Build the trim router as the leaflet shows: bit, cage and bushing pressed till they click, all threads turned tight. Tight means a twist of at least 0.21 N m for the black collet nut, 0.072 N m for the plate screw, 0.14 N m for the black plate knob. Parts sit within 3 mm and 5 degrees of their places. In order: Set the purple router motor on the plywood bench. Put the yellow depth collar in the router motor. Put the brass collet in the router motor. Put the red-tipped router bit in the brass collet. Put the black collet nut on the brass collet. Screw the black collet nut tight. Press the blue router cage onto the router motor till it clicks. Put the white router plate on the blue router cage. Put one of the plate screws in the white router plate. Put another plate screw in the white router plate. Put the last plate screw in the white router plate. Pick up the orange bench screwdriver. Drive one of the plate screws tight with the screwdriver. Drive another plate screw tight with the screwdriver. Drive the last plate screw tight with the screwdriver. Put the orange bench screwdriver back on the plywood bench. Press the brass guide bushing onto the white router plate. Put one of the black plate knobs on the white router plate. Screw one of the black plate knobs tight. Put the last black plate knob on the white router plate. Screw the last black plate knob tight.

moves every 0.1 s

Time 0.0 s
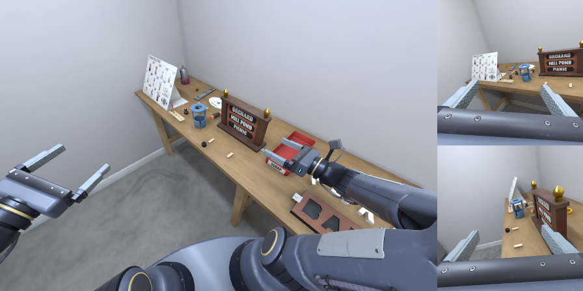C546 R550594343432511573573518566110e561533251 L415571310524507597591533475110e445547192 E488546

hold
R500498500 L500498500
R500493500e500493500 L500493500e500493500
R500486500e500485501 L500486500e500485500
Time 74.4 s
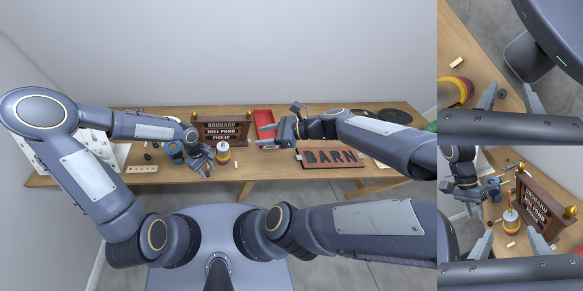C556 R538612336427562529537500593059e575532254 L488654315526594477431502428044e417550301 E497556

L492518495509532507500
L494520503510533506500
L496520509511532504500e513511519
L497521512511532503500
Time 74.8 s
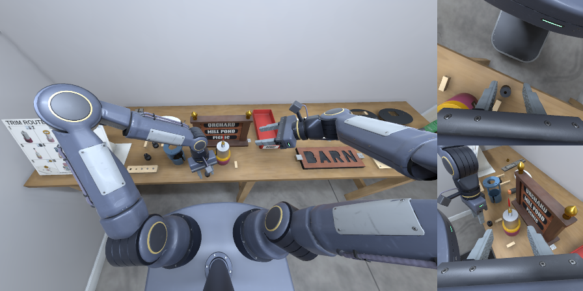C556 R538612336427562529536500593059e575532254 L486662317509598483405503468044e423554308 E497556

L499521515511531503500
L499521516512531503500
L499518514511528502500
L500516511509524502500
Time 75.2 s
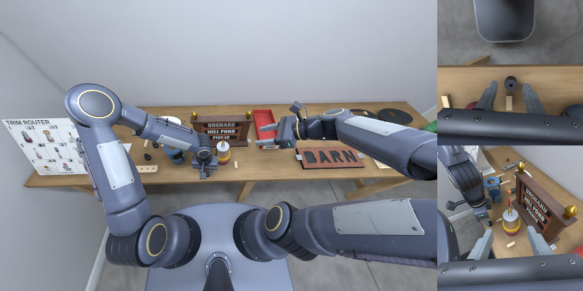C556 R538612336427562529537500593059e575532254 L485671324501600497401501511044e429558314 E497556

L500509507505514501500
hold
hold
hold
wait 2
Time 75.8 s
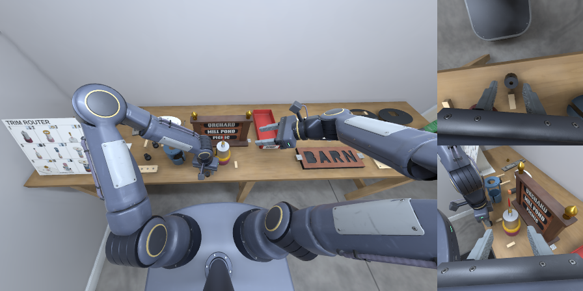C556 R538612336427562529537500593059e575532254 L486673325500600500402500519044e431559315 E497556

R499499499
R498499499
hold
hold
hold
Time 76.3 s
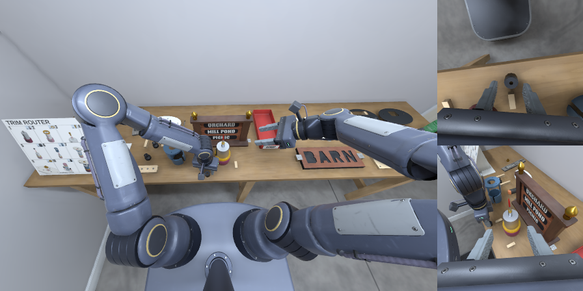C556 R538612336427562529537500593059e575532254 L486673325500600500402500519044e431559315 E497556

L499509499e502507506
L499517500e505512511
L499520500e507513511
L500518500501501500500e507511510
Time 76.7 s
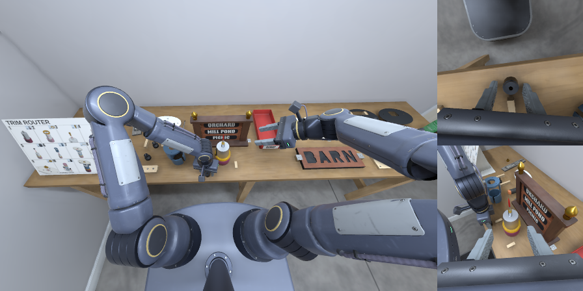C556 R538612336427562529537500593059e575532254 L485679325500600499402500519044e433562319 E497556

L500511499
hold
L499500499
L499500499500500500460
L499500499500500500460
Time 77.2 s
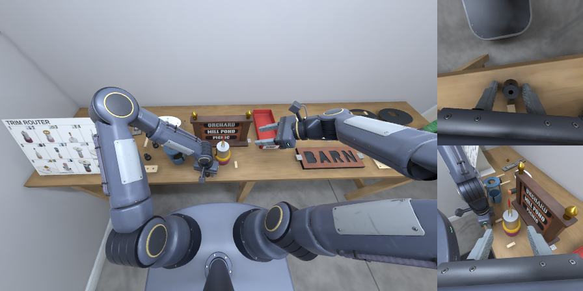C556 R538612336427562529537500593059e575532254 L485682325500600500402500520044e434564320 E497556

L499499499500500500460
L500499499500500500466
hold
hold
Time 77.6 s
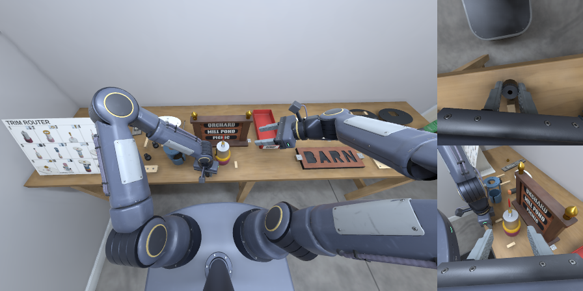C556 R538612336427562529537500593059e575532254 L486682325500600500402500520027e434564320 E497556

hold
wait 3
L499488499
L499475499
L499465499
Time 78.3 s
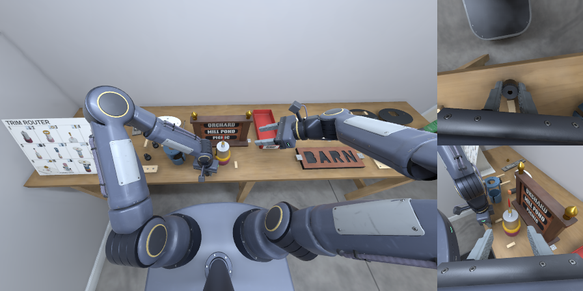C556 R538612336427562529536500593059e575532254 L485677325500600500402500520027e432561318 E497556

L500461500500498500500
L501458501500492500500
L501458501500485500500e490481477
L502460502500476500500
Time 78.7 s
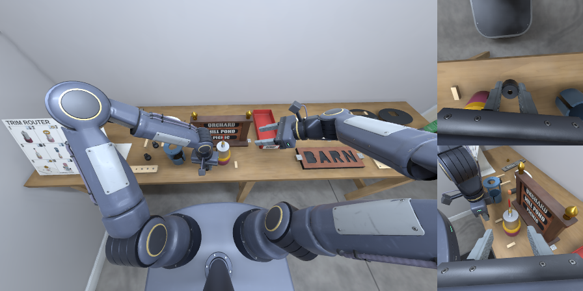C556 R538612336427562529536500593059e575532254 L486660326500600500400500509027e427552308 E497556

L503462503500469500500
L504463503500467500500
L504464503500466500500
L504464504500466500500
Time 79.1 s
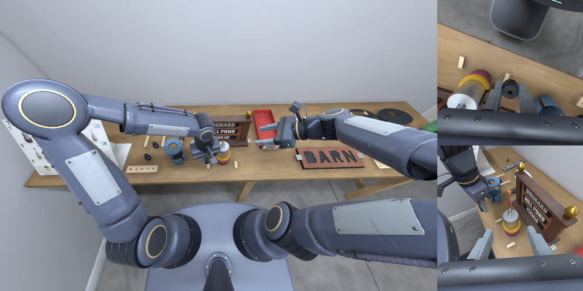C556 R538612337427562529536500593059e575532254 L487644327500600500407500463027e428544298 E497556

L504465505500466500500
L505467506500467500500e503492487
L507468508500466499500e504494491
L510472511500466499500e508496496
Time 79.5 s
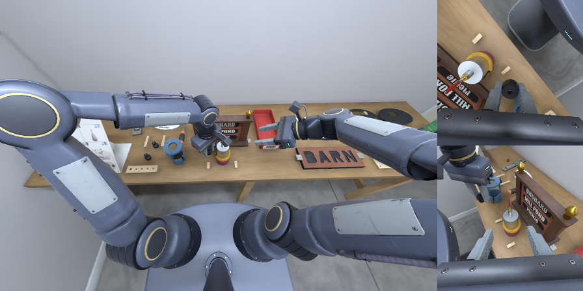C556 R538612337427562529537500593059e575532254 L490630330500600500436500423027e429540292 E497556

L512474514500466500500
L515479516500467500500
L518482520500467500500
L520485523501466500500
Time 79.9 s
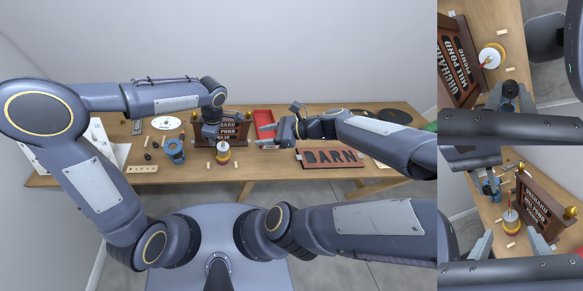C556 R538612337427562529537500593059e575532254 L496621338500600499480499402027e436539294 E497556

L521487524501466500500
L519494521501473500500
L515502518500480500500
L509513512500489500500e510509514
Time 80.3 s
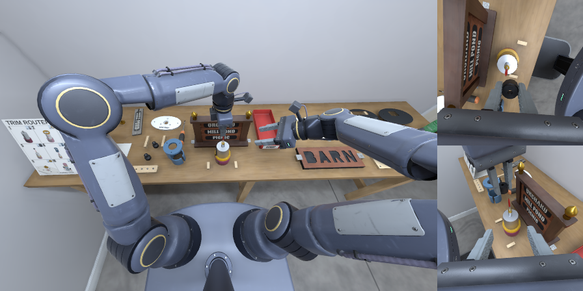C556 R538612336427562529537500593059e575532254 L504618347500600500520500402027e445542299 E497556

L504519506
L500514501
hold
hold
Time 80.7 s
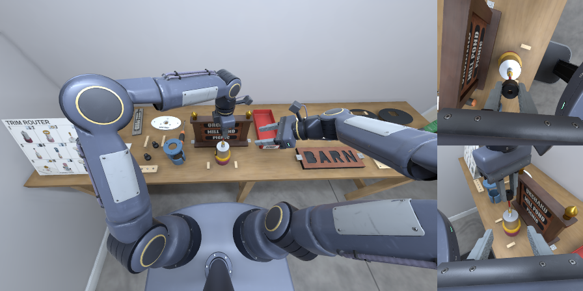C556 R538612336427562529537500593059e575532254 L505624349499600500524500403027e446544302 E497556

L499499499
L499501499
L499507499
L499515499501499500500
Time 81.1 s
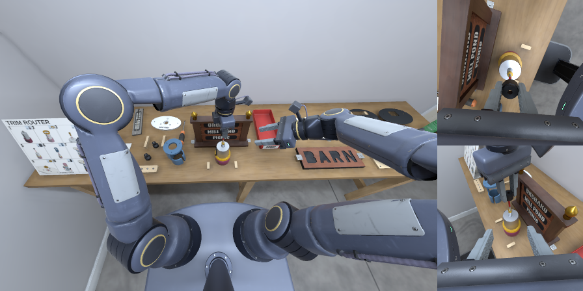C556 R538612336427562529537500593059e575532254 L505625349500600500523500403027e447544302 E497556

L498520499
L498521499501500500500
L499523499
L499522499
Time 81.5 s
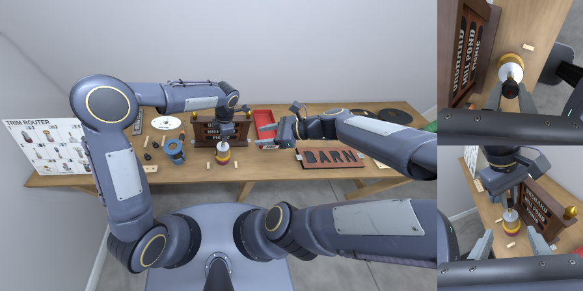C556 R538612336427562529537500593059e575532254 L505634349499600501524501403027e448546305 E497556

L499520499
L499517499
L499512498
L499507499
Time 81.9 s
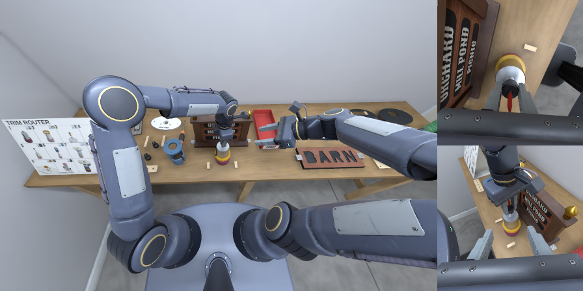C556 R538612336427562529537500593059e575532254 L505642349499600501524501403027e449547307 E497556

L499504499
L500503499
hold
hold
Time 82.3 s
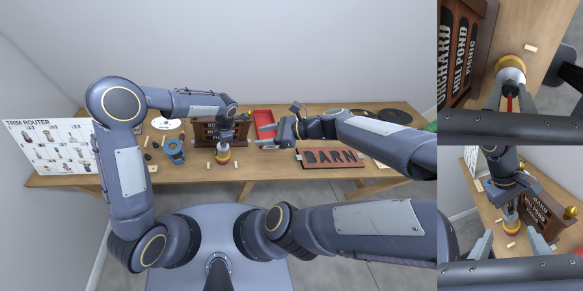C556 R538612336427562529537500593059e575532254 L505644349499600501524501403027e449548307 E497556

hold
L500500499
L500501499500504500500e497503504
L499501499500521500500e493506507
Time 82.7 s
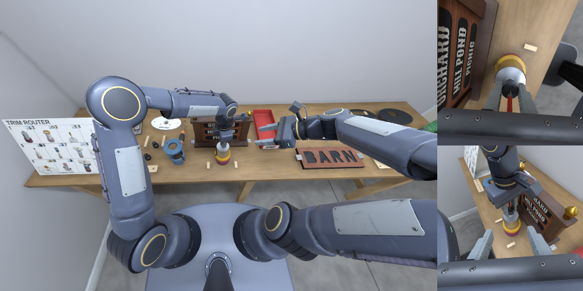C556 R538612336427562529536500593059e575532254 L505644349499600501519501402027e449548308 E497556

L499501499500541500500
L499501499500552500500
L499501499500554500500
L499501499501554500500e487512511
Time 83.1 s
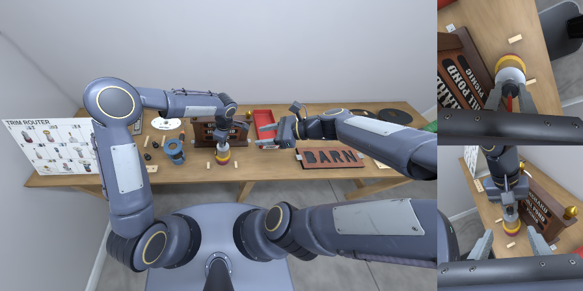C556 R538612336427562529537500593059e575532254 L505644349500600501449501414027e445551311 E497556

L499501499501554500500
L499502499500554500500
L499501499501555500500
L499501499501554500500e489513510
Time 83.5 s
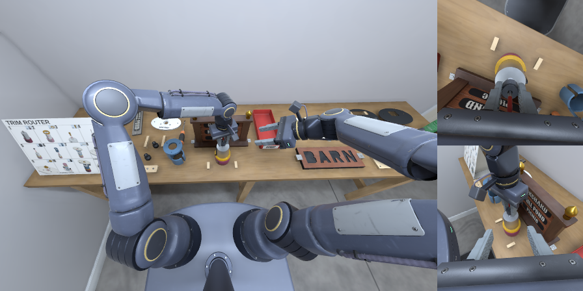C556 R538612336427561529537500593059e575532254 L505644349501600501404501473027e440556315 E497556

L499501500501555500500
L499501499500555500500
L499501500500554500500e491515510
L499501500501554500500
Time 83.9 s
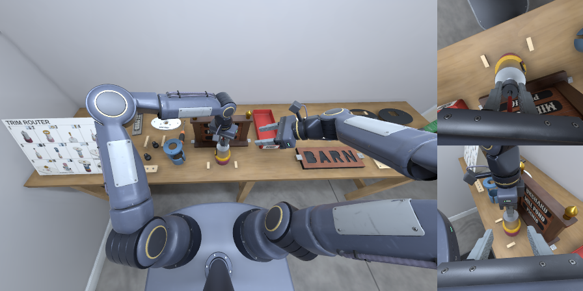C556 R538612336427562529537500593059e575532254 L505644349501600500413501549027e436561319 E497556

L499501500501554500500
L499501500500554500500e493516510
L499501500500555500500
L499502500501554500500
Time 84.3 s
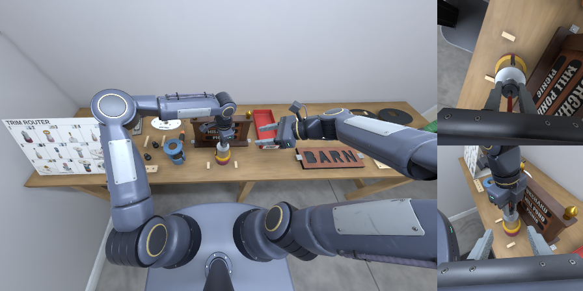C556 R538612336427562529537500593059e575532254 L505644349501600499472501596027e434567322 E497556

L499502500501553500500e495515508
L499502500500555500500
L499501500500554500500
L499502500501554500500e496515507
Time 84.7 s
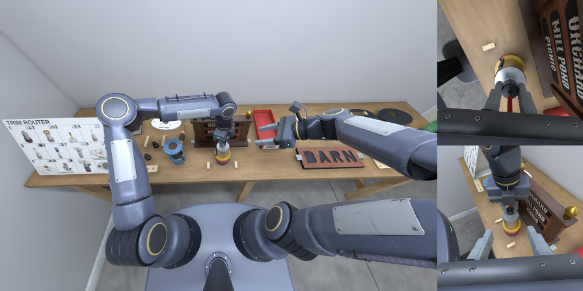C556 R538612337427562529537500593059e575532254 L505644349500600499547501588027e432572325 E497556

L499502500501554500500
L499501500501554500500
L499501500501554500500e498514506
L499501500501555500500
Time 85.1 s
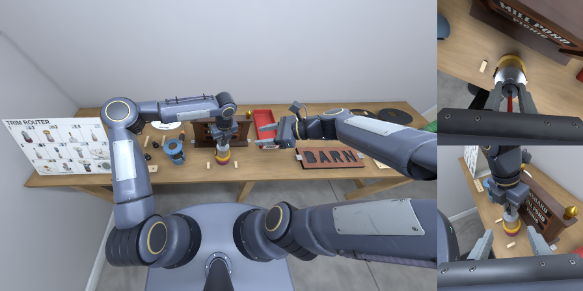C556 R538612336427562529537500593059e575532254 L505644349499600499595501530027e431577327 E497556

L499502500501555500500e498515506
L499502500501554500500
L499502500500550500500
L500502500500533500500e499509503
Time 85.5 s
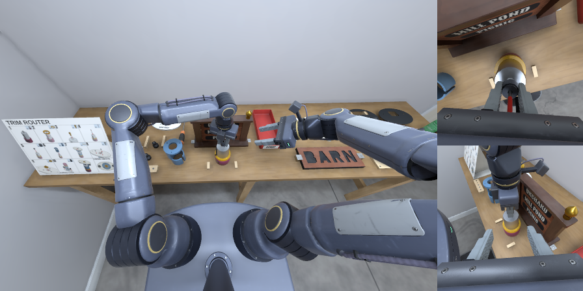C556 R538612336427562529537500593059e575532254 L505644349499600499591501459027e430582329 E497556

hold
L500501500501503500500
hold
L500502500500500500510
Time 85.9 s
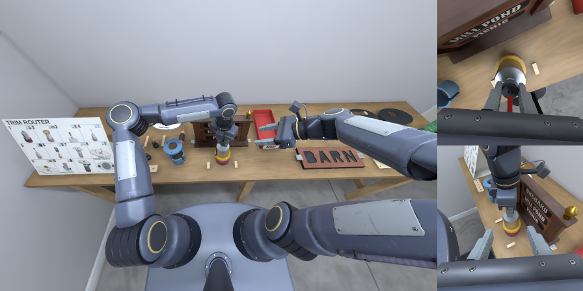C556 R538612337427562529536500593059e575532254 L505644349499600500589501454027e430583330 E497556

hold
hold
hold
L499499498501497500500
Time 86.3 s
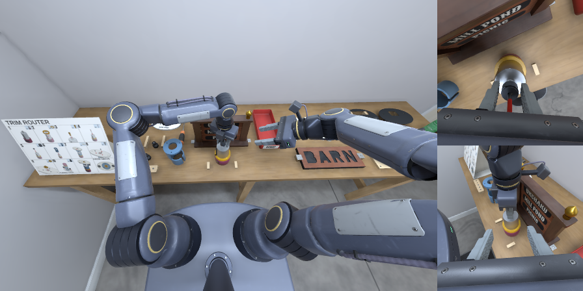C556 R538612336427562529536500593059e575532254 L505644349499600499589501455037e430583330 E497556

L499497498501479500500
L498497499500459500500e500492497
L499498499500449500500
L499499500500447500500
